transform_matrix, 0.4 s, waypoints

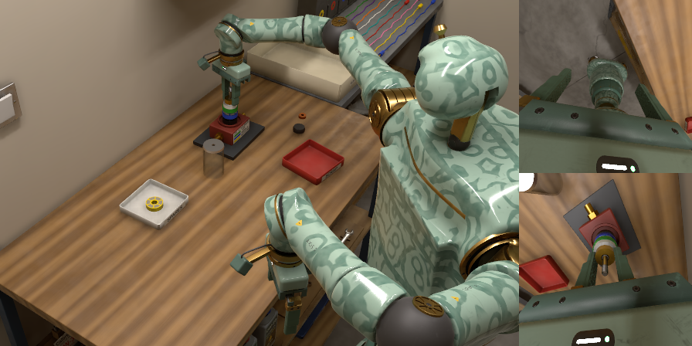R 340 -694 140, 0 1 -100, 50 -87 -1, 29. L 398 101 237, 0 0 -100, 0 -100 0, 110. Base. Camera 628 763 1118, -20 -74 -64, -97 22 4
right matrix: 0.867 0.498 -0.003 0.340 0.498 -0.867 0.006 -0.694 0.000 -0.006 -1.000 0.140; gripper: 0.029
left matrix: 1.000 0.000 0.000 0.398 0.000 -1.000 0.001 0.101 0.000 -0.001 -1.000 0.237; gripper: 0.110
base: 0.000 0.000 0.000

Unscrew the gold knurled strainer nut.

right matrix: 0.169 0.986 0.003 0.343 0.986 -0.169 0.011 -0.695 0.011 0.001 -1.000 0.141; gripper: 0.017
left matrix: 1.000 0.000 -0.001 0.399 0.000 -1.000 0.000 0.101 -0.001 0.000 -1.000 0.237
